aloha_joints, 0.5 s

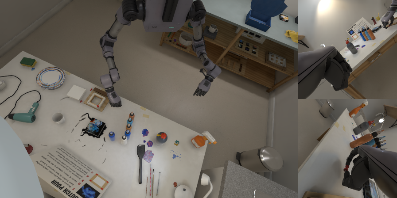R joints -14 28 108 37 -47 -43, 432 -375 770, 27 -21 -94, 75 66 7, 7, tips 15 30 108, 22 59 109, 5 45 63, -12 43 56, -28 40 50. L joints -4 25 121 58 -62 -32, 471 230 904, 27 -27 -92, -65 65 -38, 0, tips 21 -44 80, 20 -47 124, 5 -44 74, -11 -40 66, -27 -38 60. Torso joints 462. Base. Camera 959 -369 1914, -43 21 -88, 18 97 14
[-0.072, 0.442, 2.119, 1.011, -1.086, -0.560, 0.00, 0.021, -0.044, 0.080, 0.020, -0.047, 0.124, 0.005, -0.044, 0.074, -0.011, -0.040, 0.066, -0.027, -0.038, 0.060, -0.253, 0.488, 1.882, 0.653, -0.827, -0.755, 0.07, 0.015, 0.030, 0.108, 0.022, 0.059, 0.109, 0.005, 0.045, 0.063, -0.012, 0.043, 0.056, -0.028, 0.040, 0.050, 0.462, 0.000, 0.000, 0.000]

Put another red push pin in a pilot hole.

[-0.073, 0.443, 2.119, 1.012, -1.085, -0.560, 0.00, 0.021, -0.044, 0.080, 0.020, -0.047, 0.125, 0.005, -0.044, 0.074, -0.011, -0.040, 0.066, -0.027, -0.038, 0.060, -0.148, 0.558, 1.750, 1.040, -0.929, -1.207, 0.00, 0.016, 0.036, 0.106, 0.022, 0.053, 0.106, 0.005, 0.045, 0.063, -0.012, 0.043, 0.056, -0.027, 0.040, 0.051, 0.462, 0.000, 0.000, 0.000]
